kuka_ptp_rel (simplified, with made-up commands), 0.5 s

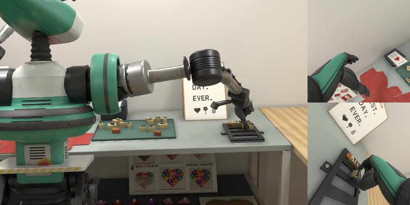R joints 57 107 -76 84 121 -11 -41, 427 -715 37, 18 -34 -92, 98 -2 20, 11, tips 15 29 124, 16 65 125, 6 45 62, -10 43 56, -22 42 50. L joints 115 15 -55 73 58 -108 46, 587 50 401, 0 0 -100, -100 0 0, 96, tips 15 12 123, 21 -106 124, 4 -106 125, -13 -107 122, -28 -104 102. Torso joints 185. Base. Camera -1196 -366 551, 97 1 -25, 1 -100 -4

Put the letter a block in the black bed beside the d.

R: PTP_REL {A1 -9.81, A2 -4.53, A3 14.92, A4 -5.72, A5 -15.11, A6 -14.48, A7 11.11}
R: GRIP(0.0)
L: PTP_REL {A1 0.02, A2 0.03, A3 0.03, A4 0.13, A5 0.02, A6 -0.07, A7 0.07}
